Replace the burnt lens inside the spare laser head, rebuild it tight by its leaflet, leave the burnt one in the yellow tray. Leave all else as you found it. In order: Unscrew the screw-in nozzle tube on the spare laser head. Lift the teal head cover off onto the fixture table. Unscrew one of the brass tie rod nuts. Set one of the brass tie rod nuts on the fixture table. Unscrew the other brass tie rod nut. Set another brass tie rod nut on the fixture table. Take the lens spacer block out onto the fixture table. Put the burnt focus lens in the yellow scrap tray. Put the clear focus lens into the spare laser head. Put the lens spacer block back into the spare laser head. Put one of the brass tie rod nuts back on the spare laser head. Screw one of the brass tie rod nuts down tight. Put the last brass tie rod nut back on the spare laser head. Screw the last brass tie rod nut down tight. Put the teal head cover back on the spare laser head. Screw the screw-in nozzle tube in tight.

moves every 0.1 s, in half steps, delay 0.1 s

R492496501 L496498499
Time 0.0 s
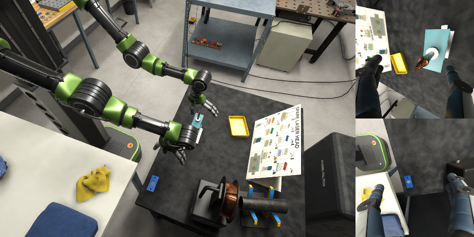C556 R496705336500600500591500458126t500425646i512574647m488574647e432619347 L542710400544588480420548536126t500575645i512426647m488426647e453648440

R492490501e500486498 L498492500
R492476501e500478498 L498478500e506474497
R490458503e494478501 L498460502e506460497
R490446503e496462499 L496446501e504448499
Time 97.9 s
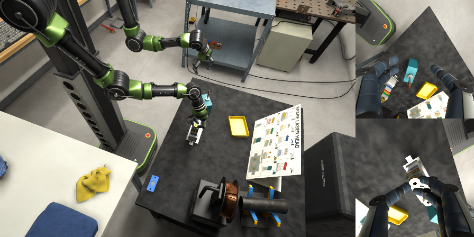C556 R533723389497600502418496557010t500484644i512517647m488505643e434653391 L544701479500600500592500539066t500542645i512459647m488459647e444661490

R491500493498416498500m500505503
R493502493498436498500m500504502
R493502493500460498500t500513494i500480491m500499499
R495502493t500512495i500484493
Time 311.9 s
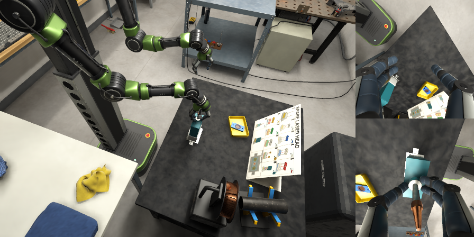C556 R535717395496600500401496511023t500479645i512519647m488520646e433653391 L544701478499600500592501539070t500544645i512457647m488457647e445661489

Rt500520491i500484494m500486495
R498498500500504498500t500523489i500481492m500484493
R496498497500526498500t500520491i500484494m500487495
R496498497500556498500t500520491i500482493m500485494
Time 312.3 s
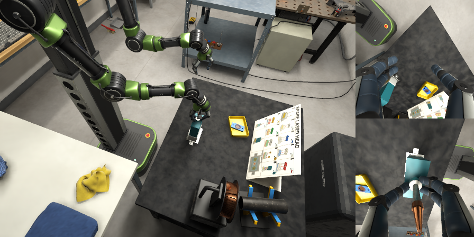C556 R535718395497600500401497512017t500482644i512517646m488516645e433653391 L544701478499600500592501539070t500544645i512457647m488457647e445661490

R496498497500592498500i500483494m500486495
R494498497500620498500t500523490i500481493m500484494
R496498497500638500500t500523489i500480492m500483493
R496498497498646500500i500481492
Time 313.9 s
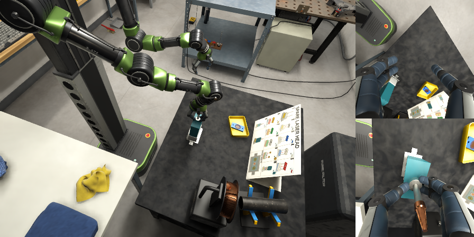C556 R534718395509600498596491475017t500482644i512516646m488516646e467628390 L544701478499600500592501539070t500544645i512457647m488457647e445661490

R502498500509652509500
R502498500507652507500
R500498498506652503500
R500498498504652501500t500519492i500485494m500488495
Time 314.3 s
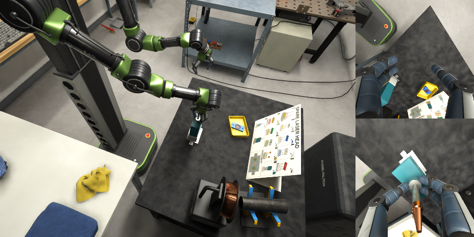C556 R535718395501600496551496414017t500481644i512516646m488516646e462633386 L544701478499600499592501539070t500544645i512457647m488457647e445661490

R500500498502652498500
R500500498503652496500t500519493
R500500498503652496500i500486495m500489496
R500500498501650496500
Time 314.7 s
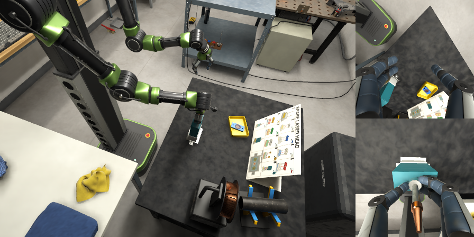C556 R535718395497600497466496406018t500481645i512516646m488516645e447646385 L544701478499600499592501539070t500544645i512457647m488457647e445661490

R500500498501638496500
R498498498501620496500
R498498498501592496500
R498498498501568496500t500517493
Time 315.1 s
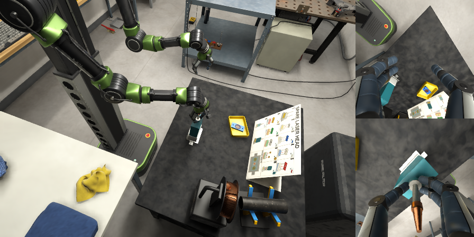C556 R535718395496600499410496457018t500481645i512516646m488516646e435652388 L544701478499600499592501539070t500544645i512457647m488457647e445661489

R498498498499540496500
R498498498498520498500t500516494i500487495m500490496
hold
hold
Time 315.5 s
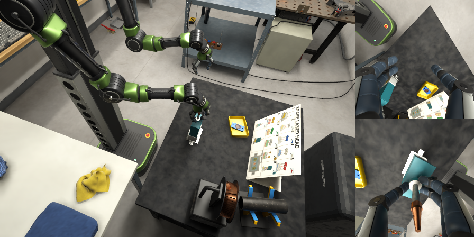C556 R535718395498600500402498480018t500481645i512516646m488516646e433654390 L544701478499600500592501539070t500544645i512457647m488457647e445661489

hold
Rt500513495i500490496m500492497
R498496498t500505499i500496499m500497499
R498494498t500499500i500501500m500501500
R498492498500494500500t500498500i500502500m500502500
R498492498500472500500t500497500i500503500m500503500
R498492500500444500500t500496500i500504500m500504500
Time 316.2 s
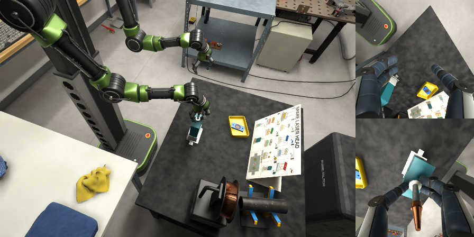C556 R535717395497600499402497478023t500479645i512518647m488519646e433654389 L544701478499600500592501539070t500544645i512457647m488457647e445661489

R496494499502408500500
R496496499502380500500t500499500i500504500m500503500
R498498500502362500500t500499500m500502500
R500498502502354498500m500502500
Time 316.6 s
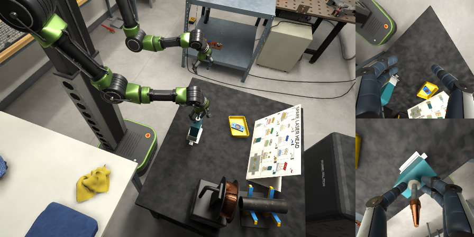C556 R535717395497600498421496439029t500476645i512522647m488522646e436652388 L544701478499600500592501539070t500544645i512457647m488457647e445661489

R500498502504350499500
R498496502504350501500
R498496502502350500500
R496496501502348500500t500499500
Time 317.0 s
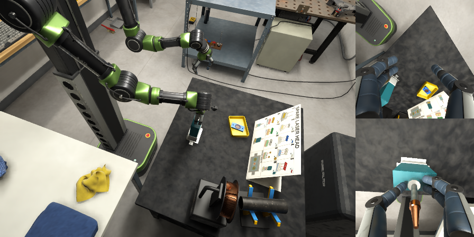C556 R535717395500600497506497400032t500475645i512524647m488524646e453641385 L544701478499600500592501539070t500544645i512457647m488457647e445661489

R494496501498348498500
R492494501497348494500
R492496501495350491500
R492496501491350491500
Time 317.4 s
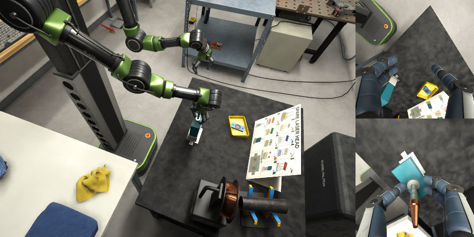C556 R535717395505600498574495433033t500474645i512524647m488524646e463631387 L544701478499600500592501539070t500544645i512457647m488457647e445661490

R492496499491350495500
R494496499490350501500
R496496497489350507500
R498496498488348510500
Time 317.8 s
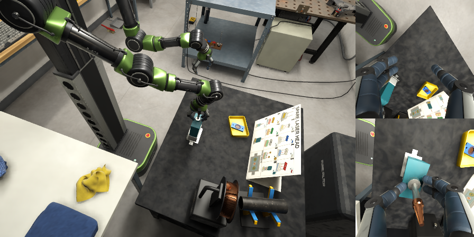C556 R535717395510599502598490514033t500474645i512524647m488524646e465629393 L544701478499600500592501539070t500544645i512457647m488457647e445661490

R498498498490348511500
R498498498493348507500
R496498497495348503500
R497498495496348499500
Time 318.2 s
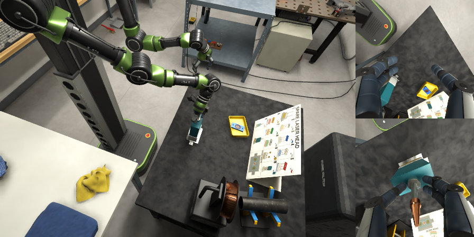C556 R535717395502600504552496585033t500474645i512524647m488524646e461633398 L544701478499600500592501539070t500544645i512457647m488457647e445661490

R497498495496348497500
R496498497498348498500
R498498498499348496500
R500500498499350496500
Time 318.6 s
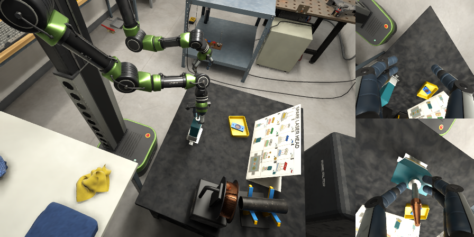C556 R535717395498600504467496594033t500474645i512524647m488524646e445646397 L544701478499600500592501539070t500544645i512457647m488457647e445661489

R500500498501364494500
R502500498501382494500
R502500498501408494500
R502502498501432494500
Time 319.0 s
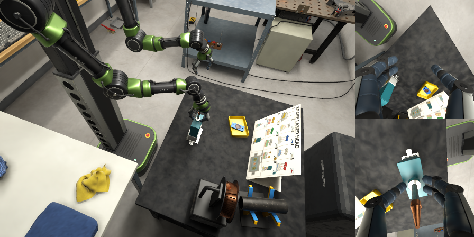C556 R535717395496600501406496534033t500474645i512524647m488524646e434653392 L544701478499600500592501539070t500544645i512457647m488457647e445661489

R498502500501460496500
R498500500
hold
hold
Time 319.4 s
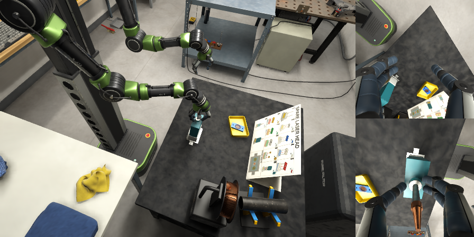C556 R535717395498600500401498511033t500474645i512524647m488524646e432654391 L544701478499600500592501539070t500544645i512457647m488457647e445661489

hold
Rt500504500i500495500m500496500
hold
Rt500504500i500495500
Rt500504500i500496500m500496500
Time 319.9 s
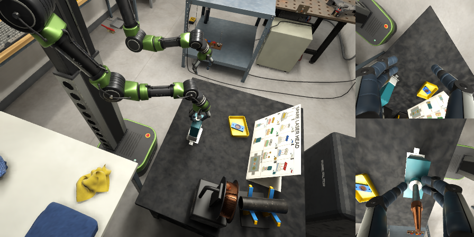C556 R535717395498600501401498511027t500477645i512521647m488521646e432654391 L544701478499600500592501539070t500544645i512457647m488457647e445661489

Rt500503499i500497499m500498500
Rt500514495i500488496m500490497
Rt500523489i500481492m500483493
hold
R498498500500512500500t500522490i500482493m500483494
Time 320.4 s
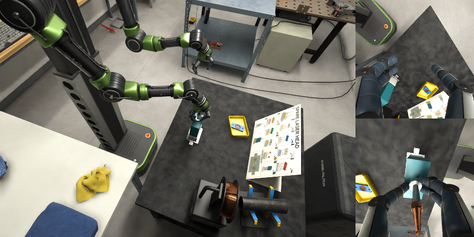C556 R535718395498600501401498511018t500482644i512516646m488517645e432654391 L544701478499600500592501539070t500544645i512457647m488457647e445661489

R496498499500536502500
R496500499500570502500
R496500499500604502500t500523490i500481493m500482493
R496500499500628500500t500526487i500479491m500479491
